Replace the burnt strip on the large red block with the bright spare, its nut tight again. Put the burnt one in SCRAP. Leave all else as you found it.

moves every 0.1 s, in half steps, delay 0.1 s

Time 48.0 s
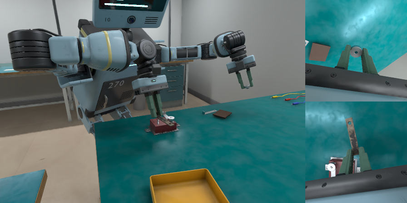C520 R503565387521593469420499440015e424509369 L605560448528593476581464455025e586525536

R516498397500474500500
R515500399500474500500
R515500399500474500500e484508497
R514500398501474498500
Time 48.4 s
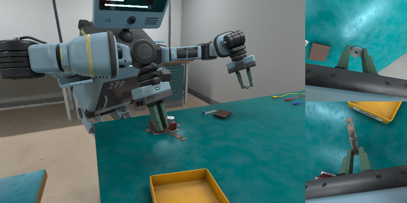C520 R507565365526593475433499426015e416514367 L605560448528593476581464455025e586526536

R515500401501474498500
R515502399500474500500
R517500400498474499500
R515510406499474497500
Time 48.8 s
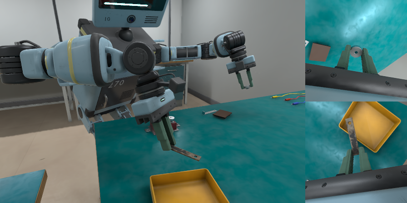C520 R510565342531593482448500414015e416516367 L605560448528593476581464455025e586525536

R512522415499478497500
R510532445498486499500
R506534477498492499500
R503522493
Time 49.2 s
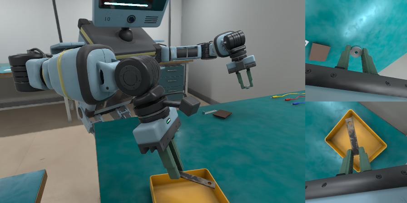C520 R513570327534593486460500408015e423521367 L605560448528593476581464455025e586525536

hold
hold
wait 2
R501506503500506500500
R503514503500510500500
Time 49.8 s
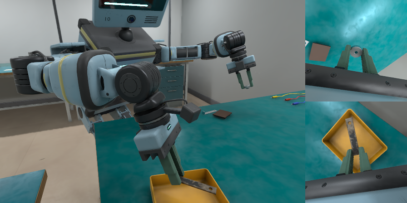C520 R513572327535593486461500408015e424523367 L605560448528593476581464455025e586525536

R505528504500512500500
R505536504500510500500
R501540503
R500538500
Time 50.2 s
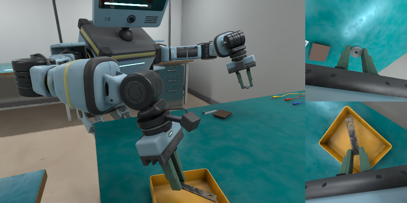C520 R514577327533593483454500411015e424525367 L605560448528593476581464455025e586525536

R498534499
R500528500500500500510
R500516500
hold
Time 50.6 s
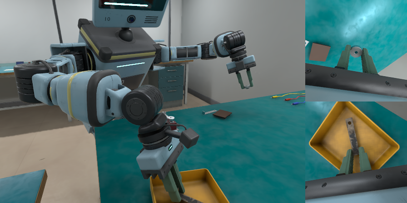C520 R514585327533593483454500411016e424528367 L605560448528593476581464455025e586525536

hold
hold
hold
R500480500e500482500
R502454501
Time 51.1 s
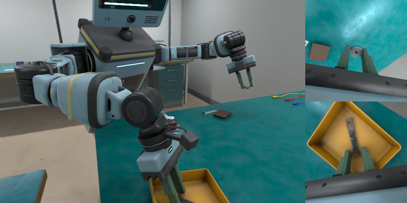C520 R514585328533593483454501411025e424528367 L605560448528593476581464455025e586525536

R503426503
R505414513500498500505
R516424542499490502500
R527446572501482503500
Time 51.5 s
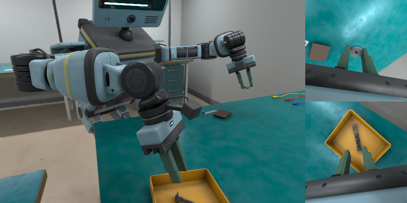C520 R515569330534593483455500411030e424521367 L605560448528593476581464455025e586525536

R534472588502478501500
R537490596502478501500
R537500601501476503500
R537502601502476501500e523488506
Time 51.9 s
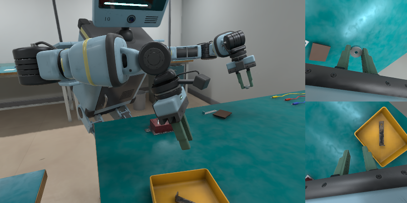C520 R522564350534593489470500404030e426518368 L605560448528593476581464455025e586525536

R539502602502476501500e527492508
R538500599502476501500e535496510
R538500599502476501500
R537500601501476498500
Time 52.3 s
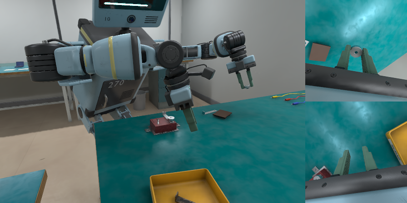C520 R530564372535594497488501401030e432516369 L605560448528593476581464455025e586525536

R537502601501476498500
R537500601501476498500
R537500601501476498500
R537500601501476498500e548492524
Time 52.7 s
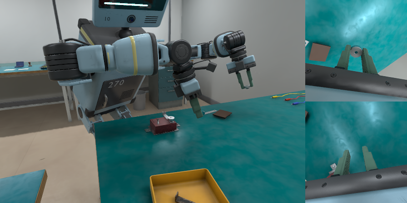C520 R538564394536593503507501400030e442516373 L605560448528593476581464455025e586525536

R537500601501476498500
R537498601502476496500
R538502599502476496500
R538500599500478496500
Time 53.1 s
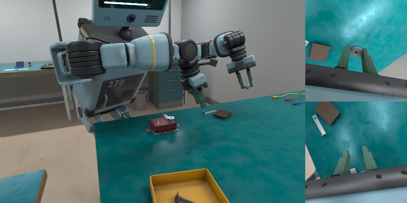C520 R546564417536593511525501403030e454515379 L605560448528593476581464455025e585524536

R537498601500478496500
R536502598501476494500
R533522587502478495500
R526540573502484496500
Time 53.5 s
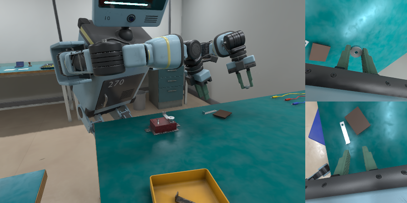C520 R554565438537591517542500409030e466516388 L605560448528593476581464455025e585524536

R516546542501490498500
R506542516
R501524503
hold
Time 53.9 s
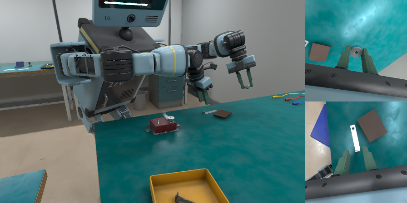C520 R557574446537591520547501412030e472522393 L605560448528593476581464455025e585524536

R500502500
hold
hold
hold
R502516501499500497500e502498501
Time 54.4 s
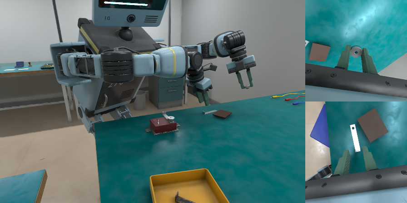C520 R557574446537591520547500412030e472523393 L605560448528593476581464455025e585524536

R504534502e504512502
R504544502e504524502
R503544499501498498500e499524497
R501536498
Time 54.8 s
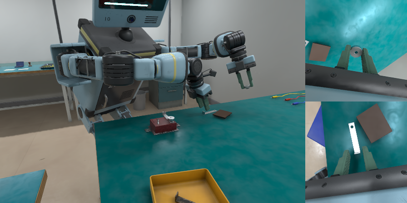C520 R558582447538590520548500412030e473525393 L605560448528593476581464455025e586525536

R500528500
hold
R500504500
hold
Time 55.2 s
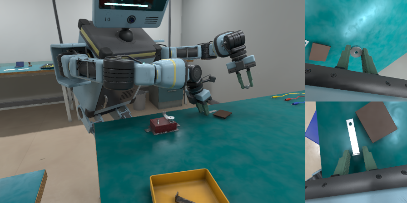C520 R558587447539590521548499412030e473529393 L605560448528593476581463455025e586525536

R500500500500500500477
hold
hold
hold
hold
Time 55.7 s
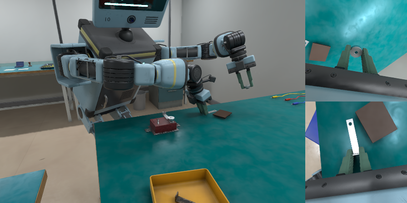C520 R558587447539590521548499412015e473529393 L605560448528593476581464455025e586525536

hold
R500482500
R500462500
R500438500
R498422499502502501500
R487418494501510503500
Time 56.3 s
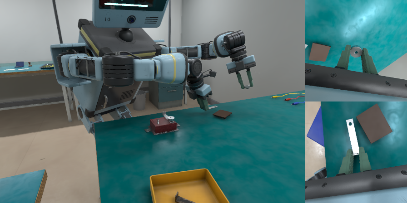C520 R558579447539590521548499412015e472525393 L605560448528593476581464455025e586525536

R474428490499520506500
R464452488500528509500
R461478484502534510500
R460494482500534509500
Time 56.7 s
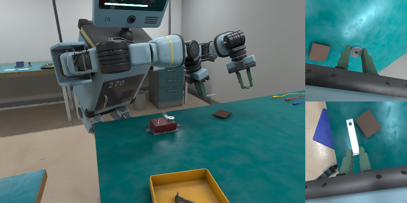C520 R553564445537591515536501407015e469515391 L605560448528593476581464455025e586525536

R458498481500534509500
R457500483500536509500
R457502483498536508500e482474492
R457500483497534507500
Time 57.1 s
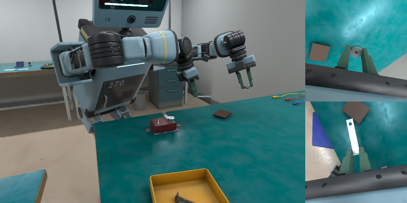C520 R544563441534594506509503400015e465511388 L605560448528593476581464455025e586525536

R456500482498536505500
R457500483500536504500
R457500483498536504500
R457500483498536504500
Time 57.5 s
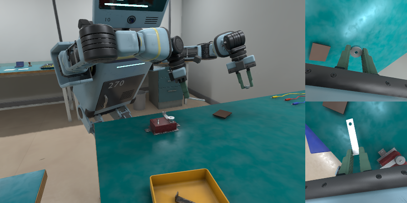C520 R534564437531595496482502402015e461506386 L605560448528593476581464455025e586525536

R457500483497534503500
R457500483497534503500
R457500483497536501500
R457498483496536500500e484478497
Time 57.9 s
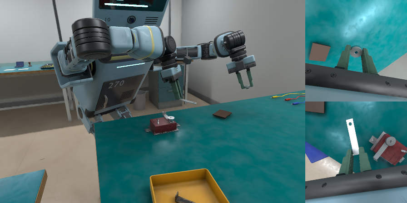C520 R525564433526596487456499410015e457502384 L605560448528593476581464455025e586525536

R457498483496536500500e484478497
R457500483496536498500e484482497
R457500483495536498500
R457498483495536498500
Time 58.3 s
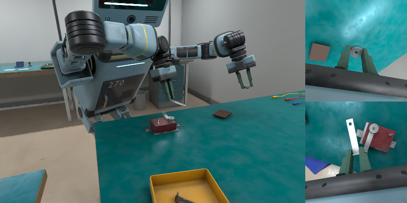C520 R515564429522595477433498425015e453498384 L605560448528593476581464455025e586525536

R457498484495534496500
R457500484494534495500
R457504483494534495500
R459512483494534495500
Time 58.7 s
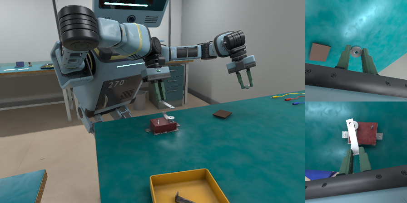C520 R506563425518593468416497446015e450495383 L605560448528593476581464455025e586525536

R463522485494530495500
R476530489495520496500
R489534495498510499500e509512500
R496522498e507504503
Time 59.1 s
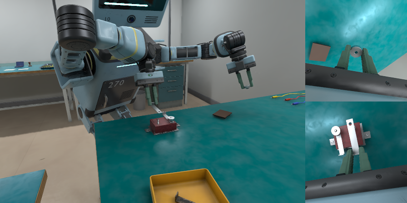C520 R498568422514591460406499465015e449496382 L605560448528593476581464455025e586525536

hold
hold
R500500500
R500504500498500499500
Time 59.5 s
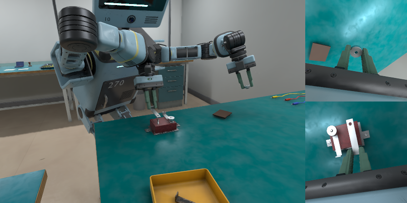C520 R498571422513591460406499466015e450497382 L605560448528593476581464455025e586525536

R498506499497500501500
R500508500
R500510500
R500512500
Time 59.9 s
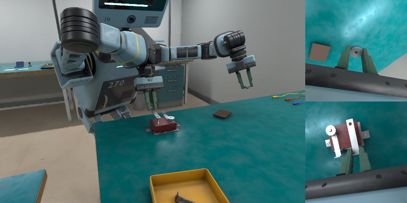C520 R498572422513590459406498466015e451497382 L605560448528593476581464455025e586525536

R500510500
R500510500
R500510500
R500512500
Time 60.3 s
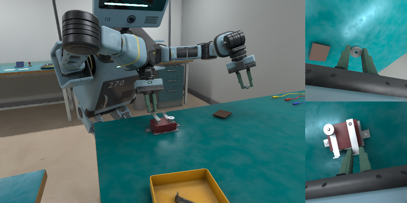C520 R498575422513590459406498467015e451499382 L605560448528593476581464455025e586525536

R500512500
R500510500
R500510500
R500510500
